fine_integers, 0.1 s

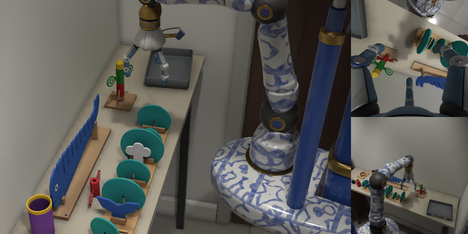R 454 55 193, -1 0 -100, -11 99 0, 115, tips 0 -66 147, 56 33 147, -56 33 147. Base. Camera -233 1362 1135, 33 -73 -60, -90 -44 3
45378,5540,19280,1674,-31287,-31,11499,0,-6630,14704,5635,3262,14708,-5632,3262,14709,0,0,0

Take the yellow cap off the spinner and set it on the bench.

49695,3946,19510,2764,-31305,8,10022,0,-6086,14703,4736,2763,14707,-4733,2762,14708,-11,5,0
